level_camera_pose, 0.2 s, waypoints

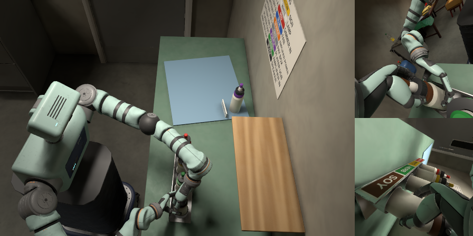R 15 1210 363, 84 53 -7, 9 0 100, 50, tips 13 7 105, 17 70 105, 3 69 105. L 19 1129 360, 0 100 0, 55 0 84, 37, tips 13 -14 104, 21 -64 105, 6 -64 106. Base. Camera 1306, 0 83 55, 100 0 0
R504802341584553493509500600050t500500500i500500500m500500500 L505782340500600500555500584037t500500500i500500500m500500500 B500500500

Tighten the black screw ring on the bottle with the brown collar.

R504802341584553493508500600035t502538491i500477496m500486497 L505782340499600500553500585038t500501500i500499500m500499500
